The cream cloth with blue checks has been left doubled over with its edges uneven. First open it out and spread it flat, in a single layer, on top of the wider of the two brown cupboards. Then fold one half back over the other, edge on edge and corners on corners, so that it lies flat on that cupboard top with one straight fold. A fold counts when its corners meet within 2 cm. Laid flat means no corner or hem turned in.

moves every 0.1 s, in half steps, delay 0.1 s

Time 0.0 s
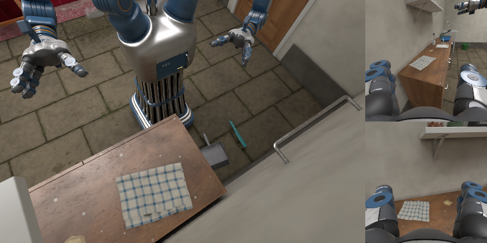C566 R426600323535507407407509466115t500428616i515570617m485570617e422535419 L556635387441507420420503560115t500572616i515429617m485429617e579559455

hold
R500504500 L500504500
R500514500e500514500 L500514500e500514500
R500526500e501530504 L500526500e498528502
R500538500e500540502 L498538500e500538500
R498548500e497542492 L498548502e503546495
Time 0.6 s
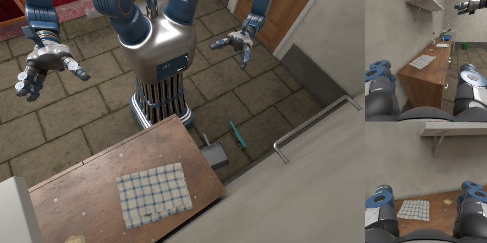C566 R426604323535507407407509466115t500428616i515570617m485570617e421538419 L556640387440507420420503560115t500572616i515429617m485429617e579562455

R498552500e497544490 L500552500e505550495
R500544500e500542498 L500544500e502544500
R500542502e500540500 L500542500e500542500
R500540502e500540500 L500540502e500540500
R500540500e500540502 L500538500e500540500
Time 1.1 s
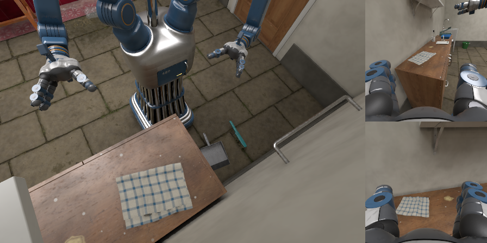C566 R426617323535507407406509466115t500428616i515570617m485570617e421550417 L556653387440507420420503560115t500572616i515429617m485429617e580575454

R500540500e500540500 L500540500e500540500
R500538500e500540502 L500538500e498538500
R500538500e500540502 L500538500e498538502
R500540500e500540500 L498540500e500540500
R500536500e503538504 L500536500e498538502
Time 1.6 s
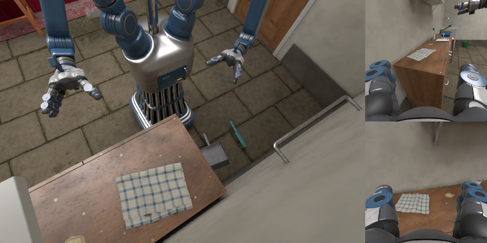C566 R426628323535507407407509466115t500428616i515570617m485570617e421561418 L556664387440507420420503560115t500572616i515429617m485429617e580586454

R500524500e506536513 L500524500e493528507
R498510502e506520511 L500510502e493514505
L498502502
hold
hold
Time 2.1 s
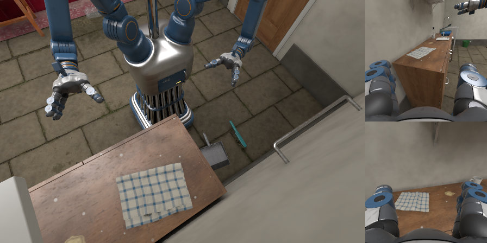C566 R426633323535507407406509466115t500428616i515570617m485570617e422568420 L556669387440507420420503560115t500572616i515429617m485429617e578592455

hold
R507516481503498504500t500501500i500498500m500498500
R516532459507494509500t500507500i500493500m500493500
R521548440512492514500t500512500i500488500m500488500
R524556430515492518500t500511500i500489500m500489500
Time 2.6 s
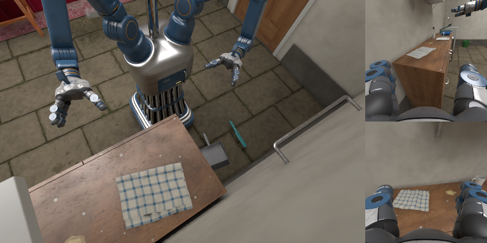C566 R428638317537512408407506463112t500432617i515566618m485566618e420569414 L556669387441507420420503560115t500572616i515429617m485429617e579592455

R527558425515492518500t500510499i500490499m500490499
R527558425515492518500t500510499i500490499m500490499
R527560425515490518500t500511500i500489500m500489500
R527558425515490518500t500512500i500488500m500488500
R525558425515492518500t500512500i500488500m500488500
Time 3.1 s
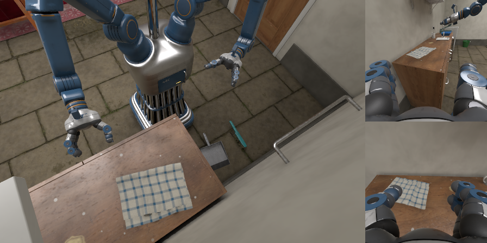C566 R436654296542532415411496455080t500448616i515550617m485550617e415577394 L556669387441507420420503560115t500572616i515429617m485429617e579592455

R525558425515492518500t500511500i500488500m500488500
R527560425515492518500t500512500i500488500m500488500
R527560425515490518500t500512500i500488500m500488500
R527558425515490518500t500508500i500493500m500493500
R525558425513492518500t500506498i500495499m500495499
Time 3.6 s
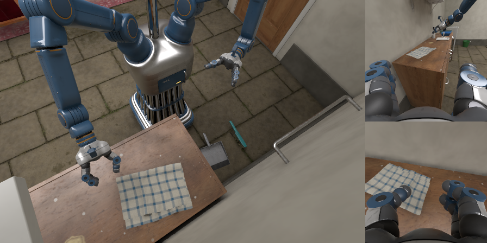C566 R444671275542550424417488446048t500464616i515535618m485535618e415590375 L556669387441507420420503560115t500572616i515429617m485429617e579592455

R527558425513492518500t500502500i500498500m500498500
R525558425515492518500t500502499i500498499m500498499
R526556431512494514500t500509497i500493498m500493498
R530554441508496511500t500501500i500498500m500498500
R531552449t500503500i500498500m500498500
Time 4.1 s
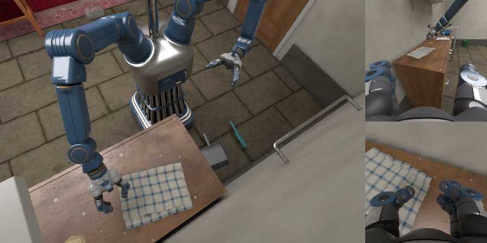C566 R452687255539565435424483438036t500471614i515529616m485529616e427607356 L556669387441507420420503560115t500572616i515429617m485429617e579592455

R530550457t500508497i500493498m500493498
R525542466t500500501i500500501m500500501
R521532475t500506499i500495499m500495499
R510516486t500496502i500502501m500502501
hold
